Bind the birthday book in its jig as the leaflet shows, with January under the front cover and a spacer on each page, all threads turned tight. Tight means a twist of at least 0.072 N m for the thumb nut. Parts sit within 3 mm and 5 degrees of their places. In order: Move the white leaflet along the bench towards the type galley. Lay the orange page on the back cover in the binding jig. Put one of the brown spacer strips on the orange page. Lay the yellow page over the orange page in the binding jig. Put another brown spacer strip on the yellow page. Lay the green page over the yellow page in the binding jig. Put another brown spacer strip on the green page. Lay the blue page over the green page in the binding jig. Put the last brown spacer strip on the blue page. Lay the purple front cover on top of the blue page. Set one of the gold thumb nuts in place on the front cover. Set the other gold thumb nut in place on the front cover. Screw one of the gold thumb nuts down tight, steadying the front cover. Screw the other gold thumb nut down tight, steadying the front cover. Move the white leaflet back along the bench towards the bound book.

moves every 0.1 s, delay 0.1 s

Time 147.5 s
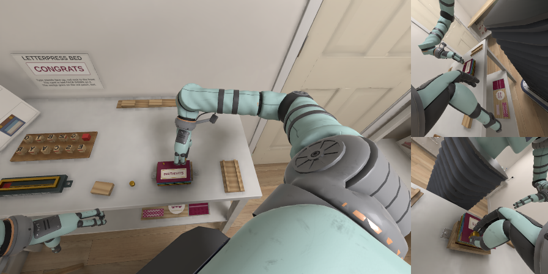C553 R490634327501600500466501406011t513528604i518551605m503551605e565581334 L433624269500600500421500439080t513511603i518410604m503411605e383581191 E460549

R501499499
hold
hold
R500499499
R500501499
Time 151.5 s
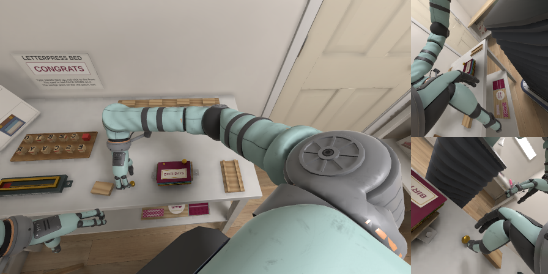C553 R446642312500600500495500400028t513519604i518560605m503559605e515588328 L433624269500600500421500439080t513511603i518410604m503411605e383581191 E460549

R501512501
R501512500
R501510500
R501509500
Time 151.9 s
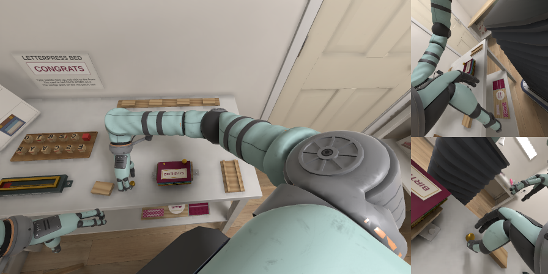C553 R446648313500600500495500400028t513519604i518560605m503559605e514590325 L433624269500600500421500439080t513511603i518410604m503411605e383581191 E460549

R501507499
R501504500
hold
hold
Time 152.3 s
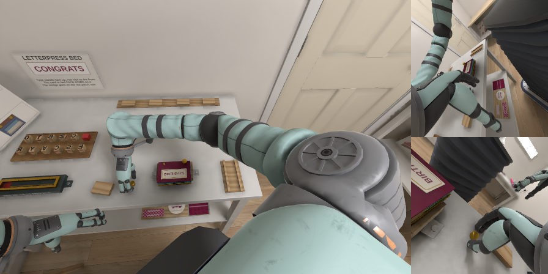C553 R446650313500600500495500400028t513519604i518560605m503559605e513591324 L433624269500600500421500439080t513511603i518410604m503411605e383581191 E460549

R502498499t500502500i500498500m501497500
Rt500508500i500492500m501492500
Rt500511500i500488500m500489500
Rt500504500i500498500m500499500
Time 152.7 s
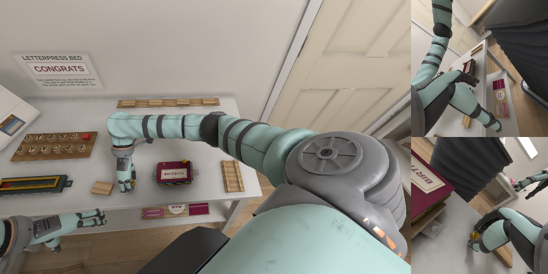C553 R446650313500600500495500400016t513525604i518554605m504553605e514591325 L433624269500600500421500439080t513511603i518410604m503411605e383581191 E460549

Rt500499500i500499500m500499500
Rt500501499i500498499m500499499
Rt500505499i500494499m500496499
Rt501508498i500493498m500496499
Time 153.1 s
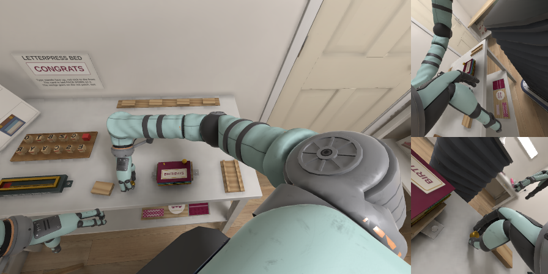C553 R446650313500600500495500400013t513526604i518551605m503551605e514591325 L433624269500600500421500439080t513511603i518410604m503411605e383581191 E460549

Rt500498500i500501500m500499500
Rt500502500i500499500
Rt500506498i499497499m500499499
Rt501508498i499495499
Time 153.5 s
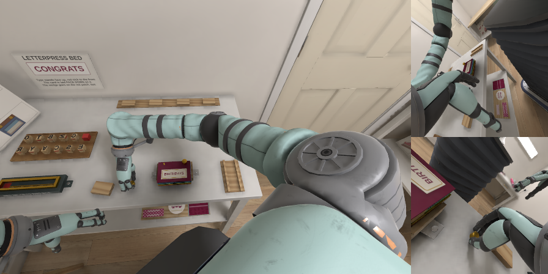C553 R446650313500600500495500400012t513526604i518550605m503551605e514591325 L433624269500600500421500439080t513511603i518410604m503411605e383581191 E460549

Rm500498499
R501496500m500497499
R501493500
R501488499
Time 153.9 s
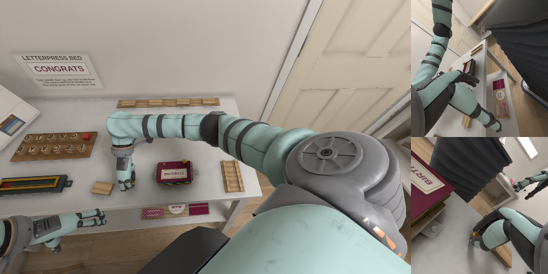C553 R446649313500600500495500400011t513527604i517550605m503551605e514591325 L433624269500600500421500439080t513511603i518410604m503411605e383581191 E460549

R501484499
R501481499
R501482500
R501488500
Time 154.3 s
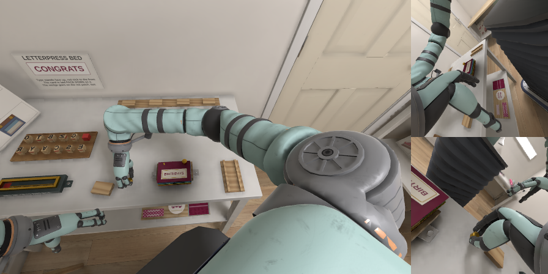C553 R446642313500600500495500400011t513527604i517550605m503551605e515588328 L433624269500600500421500439080t513511603i518410604m503411605e383581191 E460549

hold
hold
hold
R501490499501500500500t499506498i500495498
R502480500502498500500
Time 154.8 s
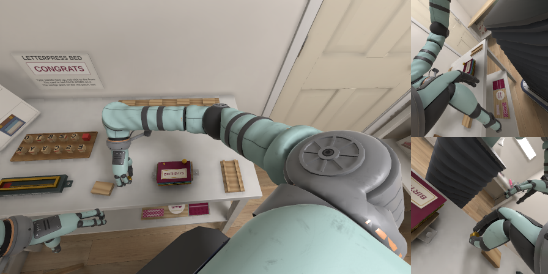C553 R446641313500600500495500400011t513527604i517550605m503551605e515587328 L433624269500600500421500439080t513511603i518410604m503411605e383581191 E460549

R509475504501492500500
R518475508500484500500
R527484513500476500500
R533493516500469500500
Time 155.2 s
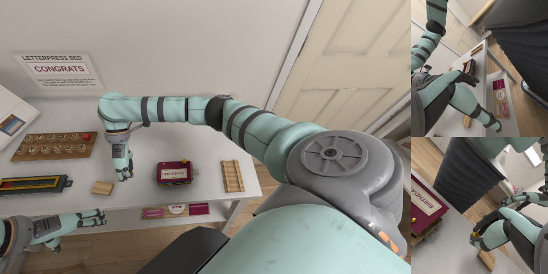C553 R451631315500600502512502401011t512527604i518549605m503551605e518581333 L433624269500600500421500439080t513511603i518410604m503411605e383581191 E460549

R535498517500466500500
R534499517500467499500
R532500515500470499500
R528501513500474499500
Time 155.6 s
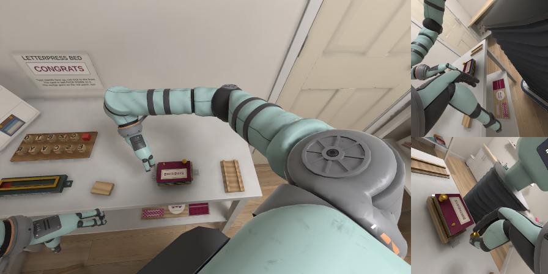C553 R466630323499600501557502418011t512527604i518549605m503551605e522577336 L433624269500600500421500439080t513511603i518410604m503411605e383581191 E460549

R520505509500482499500
R511508505500490500500
R505505502500495500500
R502501500
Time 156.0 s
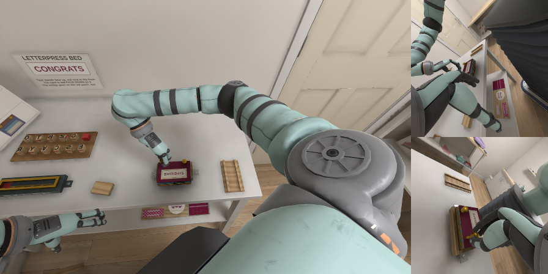C553 R473633326499600501575501434011t512527604i518549605m503551605e524577337 L433624269500600500421500439080t513511603i518410604m503411605e383581191 E460549

Rt501507498i500497499
hold
hold
R501500499
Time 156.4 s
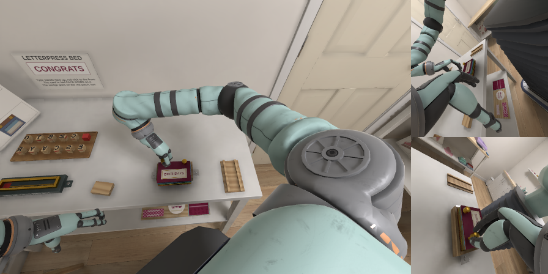C553 R473633326499600501575501434011t512527604i518549605m503551605e524577337 L433624269500600500421500439080t513511603i518410604m503411605e383581191 E460549

R501502499500500499500
R501504499
R501504499
R501503499
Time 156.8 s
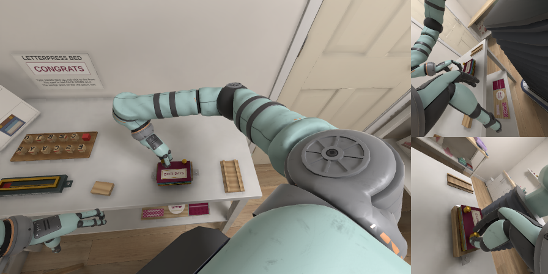C553 R473635326500600501575501434011t512527604i518549605m503551605e524578336 L433624269500600500421500439080t513511603i518410604m503411605e383581191 E460549

R501502499
R501501500
hold
hold
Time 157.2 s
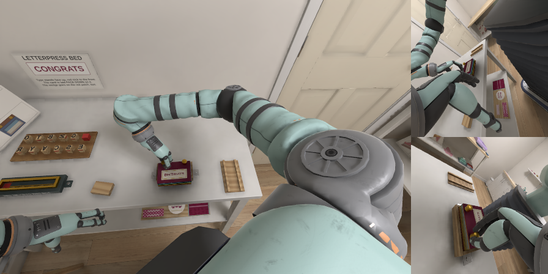C553 R473636326500600501575501434010t512527604i518549605m503551605e524579336 L433624269500600500421500439080t513511603i518410604m503411605e383581191 E460549

Rt501505499i500497499 L509500502500498500500t500497501i500507501m500503500
R501499499499500500500t500502500i500499500m500499500 L519500506500496500500t500491501i500512501m500509500
Rt500499500i500501500m500501500 L532501512500493501500t500488501i500515501m500513500
R501499500500499500500t500499500i500502500m500502500 L543502517500490501500t500489500i500511500m500512500
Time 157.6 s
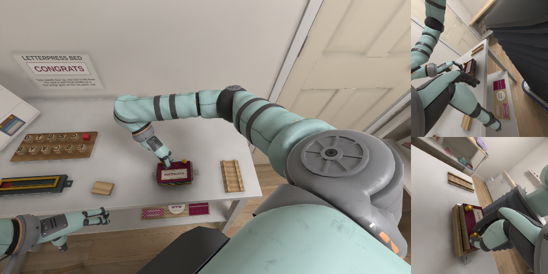C553 R473637326500600500575500434012t512526604i518550605m503551605e524579336 L438625271500600500424500435075t513506604i518419605m503416605e385585196 E460549

R500498500500493500500t500498500i500502500m500503500 L549502521500488500500t500490500i500505500m500505500e521528539
R500498499500486500500t500498500i500503500m500503500e490491501 L551502525501487500500t500494500i500503500m500505500e528530543
R499498498500476500500t500496500i500506500m500505500e485484502 L551502530501487500500t500495500i500503500m500502500e534526546
R499498498500469500500t500496500i500506500m500505500e483483501 L549502533501487500500t500488500i500509500m500505500e538521547
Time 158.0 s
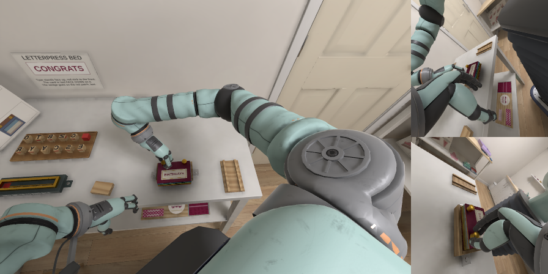C553 R473636326500600500585500447016t512524604i518552605m503554605e520575336 L460627281500600500437499422056t513495604i518427605m503425605e396596215 E460549

R498499499500466500500i500505500e485486500 L545502537501486500500t500498500i500501500m500501500e541517545
R499499499500467500500t500498500e487487500 L540503541500486500500t500501500i500498500m500502500
R499498499500474500500e491489500 L536503544501487500500
R499498498500483500500 L533504542501488500500
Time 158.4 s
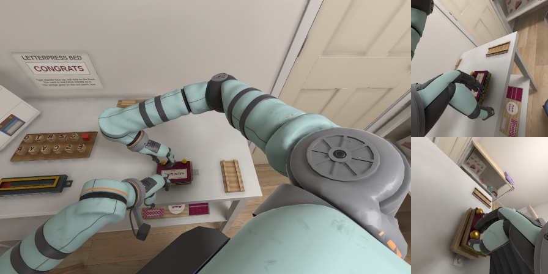C553 R472637326500600500600500494025t512521604i518558605m503558605e515569336 L479628298500600499454499411050t513491604i518430605m503428605e415601234 E460549

R500498498500492500500 L524510530501492500500
L513517517501495500500
L505518507
R499499499501500500500 L500514501
